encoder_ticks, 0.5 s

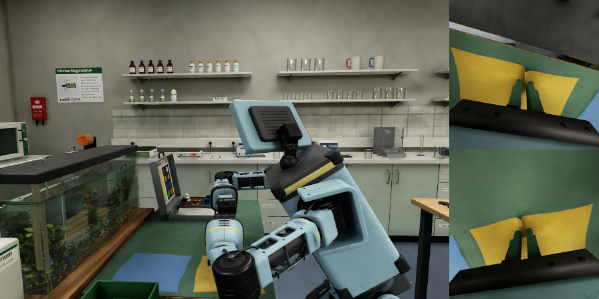R joints 117 19 -96 118 82 -85 9, 375 -23 13, 0 1 -100, -100 -3 0, 12. L joints 107 44 -85 132 77 -92 -1, 374 156 13, 1 -1 -100, 100 3 1, 11. Torso joints 329. Base. Camera 314 1072 579, 6 -99 -12, -100 -6 -1
3378,2263,959,3396,2979,1077,2145,12,3261,2550,1078,3549,2923,996,2034,11,329,0,0,2048

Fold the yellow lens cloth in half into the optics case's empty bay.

3376,2266,957,3396,2975,1079,2143,5,3259,2549,1078,3545,2926,997,2032,3,329,0,0,2048
